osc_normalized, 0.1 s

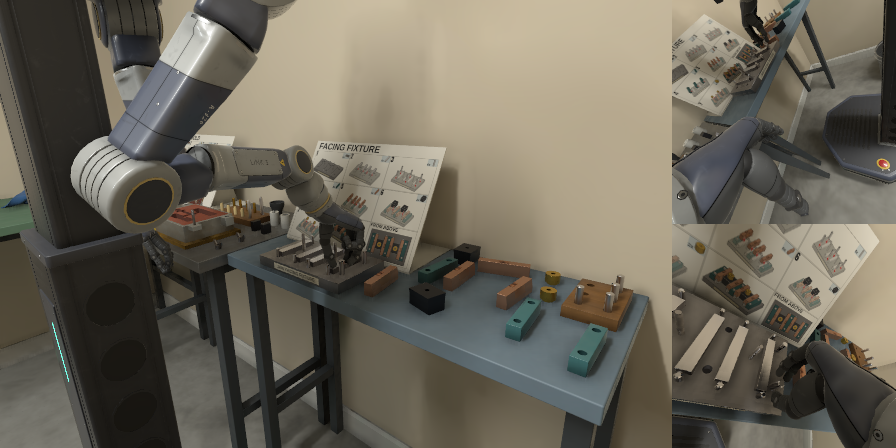R 315 -87 879, -2 0 -100, 97 -25 -2, 22, tips 15 29 124, 24 66 126, 7 65 126, -10 41 65, -21 39 59. L 52 322 837, 0 0 -100, -70 71 0, 96, tips 15 12 123, 21 -106 124, 4 -106 125, -13 -107 122, -28 -104 102. Base. Camera -251 -640 1203, 68 67 -30, 69 -72 -4

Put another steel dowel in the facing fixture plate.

[0.019, -0.046, 0.081, 0.000, 0.000, -0.015, 0.54, 0.000, 0.000, 0.000, 0.000, 0.000, 0.000, 0.000, 0.000, 0.000, 0.000, 0.000, 0.000, 0.000, 0.000, 0.000, 0.000, 0.000, 0.000, 0.000, 0.000, 0.000, -1.00, 0.000, 0.000, 0.000, 0.000, 0.000, 0.000, 0.000, 0.000, 0.000, 0.000, 0.000, 0.000, 0.000, 0.000, 0.000, 0.000, 0.000, 0.000]
